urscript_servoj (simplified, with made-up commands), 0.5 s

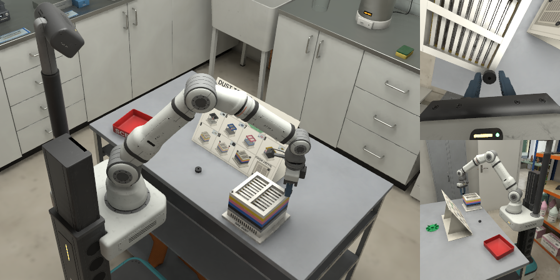R joints 47 33 91 0 56 -167, 457 -419 1002, 0 0 -100, 86 51 0, 35. Torso joints 512. Base. Camera -685 -1038 2283, 57 50 -65, 70 -72 6
servoj([0.8125, 0.5711, 1.5875, -0.0006, 0.9794, -2.9152])
rq_move(175)
set_torso([0.512])
set_base([0.000, 0.000, 0.0000])

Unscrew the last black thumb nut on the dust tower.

servoj([0.8118, 0.5732, 1.5848, -0.0032, 0.9813, -2.1441])
